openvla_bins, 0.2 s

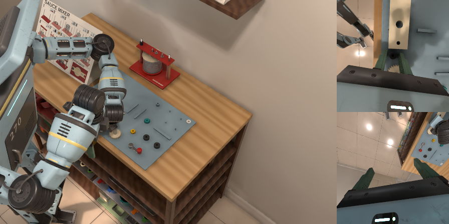R -238 92 1273, -5 63 77, 15 -76 63, 110. L -291 72 1766, -31 32 89, 77 -47 44, 32. Base. Camera 1450, 5 -63 -77

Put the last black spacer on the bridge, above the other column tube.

128 128 128 128 128 128 255 128 128 128 128 128 128 20 128 128 128
